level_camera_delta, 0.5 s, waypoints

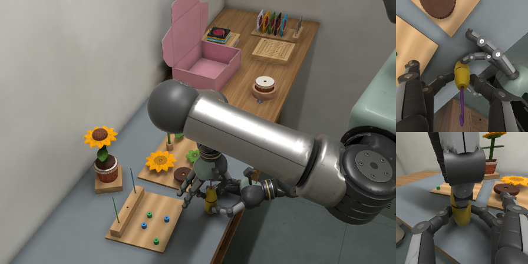R 25 1025 907, -98 17 -12, -12 0 99, 28, tips 0 -25 145, 23 78 145, 0 21 146, -23 78 145. L 18 984 906, 0 100 1, 97 -1 26, 25, tips 0 22 144, 23 -85 142, 0 -20 146, -23 -82 144. Base. Camera 1061, -1 64 77, 100 2 0

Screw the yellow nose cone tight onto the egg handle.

R500501500500500500485t500515495i500500500m500478491r500500500 L501501499500542501503t500501500i500500500m500498500r500499499 B500500500
